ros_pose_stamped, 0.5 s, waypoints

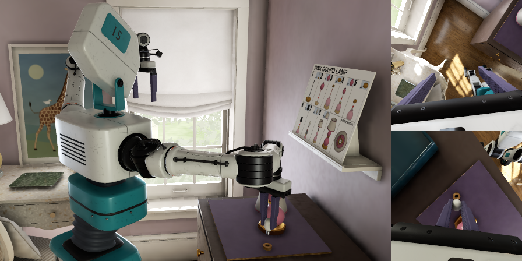R 405 -411 951, 1 0 -100, -2 100 0, 25. L 438 313 1296, 0 0 -100, 0 -100 0, 128. Base. Camera -514 -1009 1544, 67 70 -25, 72 -70 0
right_pose: {position: {x: 0.4051, y: -0.4113, z: 0.9511}, orientation: {x: -0.011, y: 1.000, z: -0.001, w: 0.004}}
right_gripper: {position: 0.0254}
left_pose: {position: {x: 0.4378, y: 0.3134, z: 1.2958}, orientation: {x: 1.000, y: 0.000, z: -0.001, w: 0.000}}
left_gripper: {position: 0.1280}
base: {forward: 0.0000, left: 0.0000, turn_left: 0.000}

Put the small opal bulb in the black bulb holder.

right_pose: {position: {x: 0.4399, y: -0.3928, z: 1.0831}, orientation: {x: -0.312, y: 0.950, z: -0.001, w: 0.001}}
right_gripper: {position: 0.0196}
left_pose: {position: {x: 0.4376, y: 0.3136, z: 1.2956}, orientation: {x: 1.000, y: 0.000, z: 0.000, w: 0.000}}
base: {forward: 0.0000, left: 0.0001, turn_left: 0.000}
